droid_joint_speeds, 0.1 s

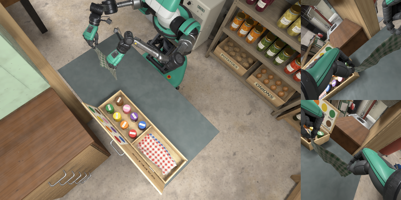R joints 109 23 -47 76 60 -94 33, 666 -88 245, 4 15 -99, 98 19 6, 0, tips 15 43 125, 16 57 125, 7 45 62, -10 43 56, -22 42 51. L joints 116 25 -59 75 61 -94 35, 671 93 243, 5 0 -100, -99 13 -5, 0, tips 12 -36 124, 18 -48 125, 6 -45 63, -10 -43 56, -22 -42 51. Torso joints 113. Base. Camera 972 672 1264, -29 -24 -93, -73 68 5

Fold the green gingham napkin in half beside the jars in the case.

[-0.01, 0.03, 0.01, 0.04, 0.01, -0.01, 0.01, 1.00, 0.000, 0.000, 0.000, 0.000, 0.000, 0.000, 0.000, 0.000, 0.000, 0.000, 0.000, 0.000, 0.000, 0.000, 0.000, 0.01, -0.01, 0.00, 0.02, 0.00, -0.02, 0.02, 1.00, 0.000, 0.000, 0.000, 0.000, 0.000, 0.000, 0.000, 0.000, 0.000, 0.000, 0.000, 0.000, 0.000, 0.000, 0.000, 0.000, 0.012, 0.153, 0.00]
